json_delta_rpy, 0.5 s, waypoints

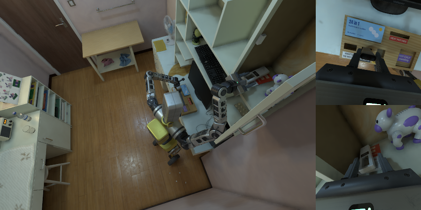R 439 -225 946, 96 -23 -15, -26 -93 -25, 54. L 476 317 159, 29 -12 -95, -37 -93 0, 40. Base. Camera -207 -332 1632, 22 39 -89, 79 -61 -8

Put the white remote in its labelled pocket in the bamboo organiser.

{"right": {"position": {"x": 11.9, "y": 11.6, "z": 4.6}, "rotation": {"roll": -13.9, "pitch": 3.1, "yaw": 4.9}, "grip": 0.59}, "left": {"position": {"x": 0.0, "y": -0.2, "z": 0.6}, "grip": 0.28}}
